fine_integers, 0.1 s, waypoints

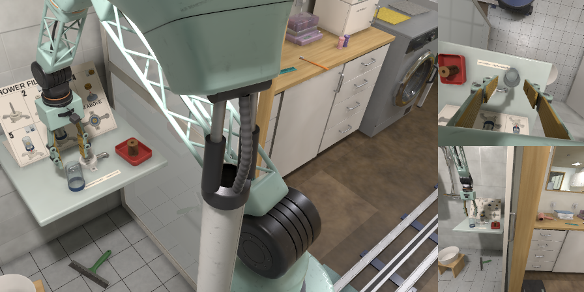R 836 104 146, 1 -1 -100, -5 100 -1, 78. Base. Camera -251 454 1116, 55 -53 -64, -65 -75 7
83626,10378,14605,-854,31328,-144,7844,0,0,0

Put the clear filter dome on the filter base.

83546,10614,14213,-2071,31365,-59,7844,-1,-37,-1
